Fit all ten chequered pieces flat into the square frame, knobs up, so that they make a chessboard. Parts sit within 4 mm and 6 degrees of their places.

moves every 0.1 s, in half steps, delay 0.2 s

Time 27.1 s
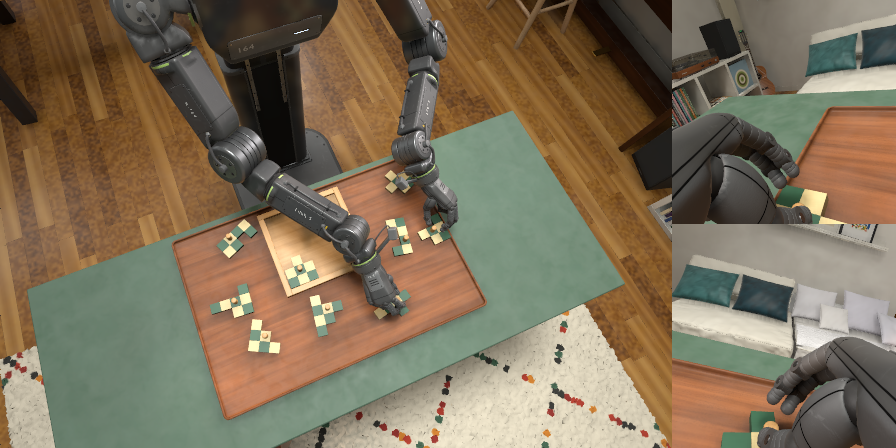C570 R544740292551585486514476404016t513525604i520553606m505554605r492534555l482533550e455695360 L569737337498587450409519537022t513478604i520443606m505443606r492467556l482467550e561703443

R496510501t500503500i500495500m500496500e505490491
Rt500499500i500501500m500495500e503492491
Rm500495500
Rt500502500i500498500m500500499e500494490
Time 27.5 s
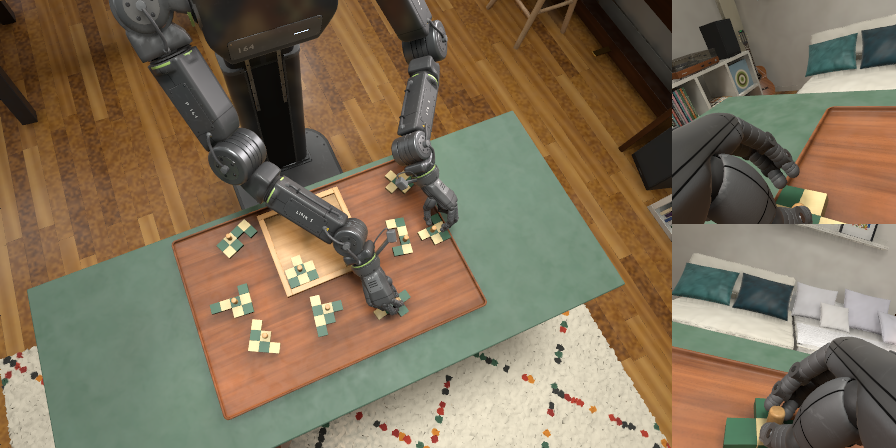C570 R544743292551585486514476404008t513528604i520547605m505549605r492534555l482533550e455693358 L569737337498587450409519537022t513478604i520443606m505443606r492467556l482467550e561703443

Rt500505499i500496500m500500499r500500499l500500499
Rr500500498l500500498
R498494500t500505499i499496499m500499500r500500497e498492488
R498474500i499495498l500500498e486492480
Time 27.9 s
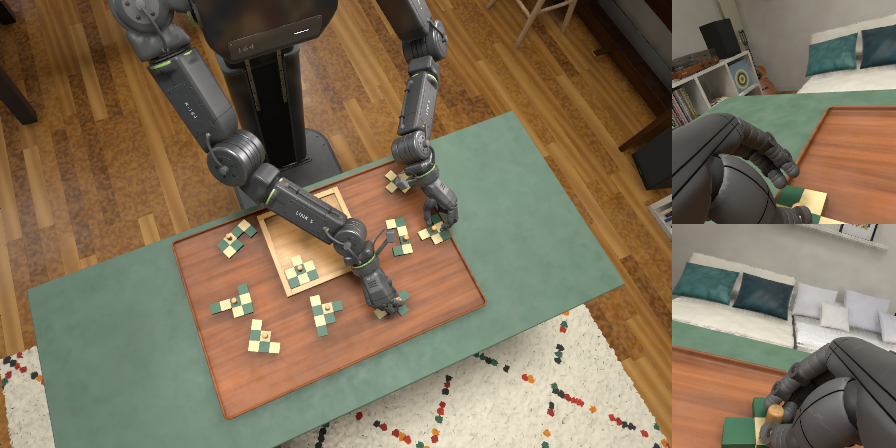C570 R544744292551585486513476404007t513528604i521548606m505548605r492534554l482533549e455693357 L569737337498587450409519537022t513478604i520443606m505443606r492467556l482467550e561703443

R496450501500498500500r500501498e474496478
R485432505500482502500i499498499m500497499l500501499e447498467
R472424513501464504500e422490451
R452438525501450504500e396484441
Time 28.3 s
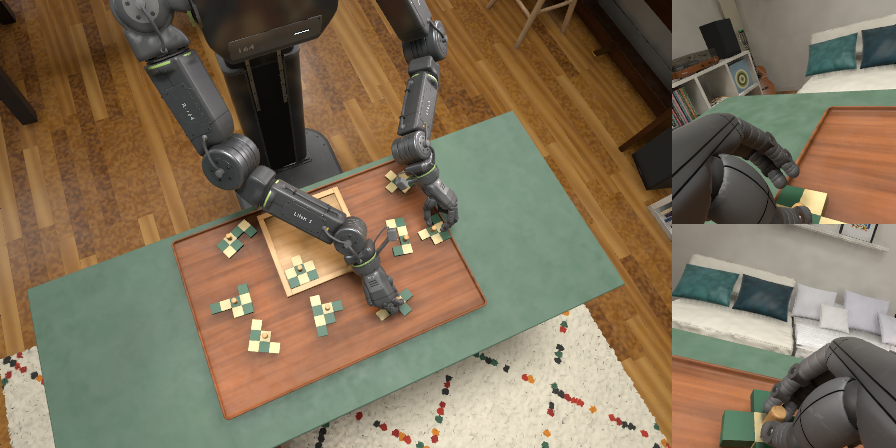C570 R544739292551585486514476404005t512529604i520545605m505548605r492534552l482533547e452692355 L569737337498587450409519537022t513478604i520443606m505443606r492467556l482467550e562703443

R435458536501442504500
R422480544501438504500
R417490547501438506500
R415496547501438506500
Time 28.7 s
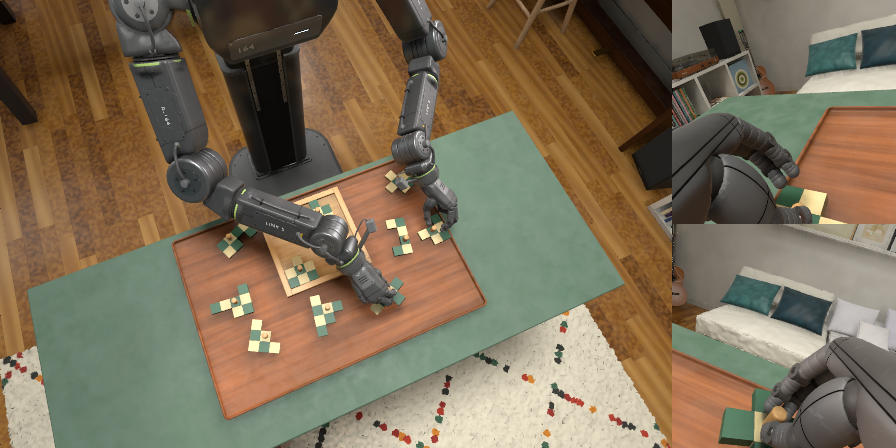C570 R536729296551586500541477412006t512528604i520546605m505548605r492535551l482534546e437690346 L569737337498587450409519538022t513478604i520443606m505443606r492467556l482467550e562703443

R417498547501438506500
R415500546501438504500
R414500544499440504500t501505499r500500499l500500499
R414498540499442504500
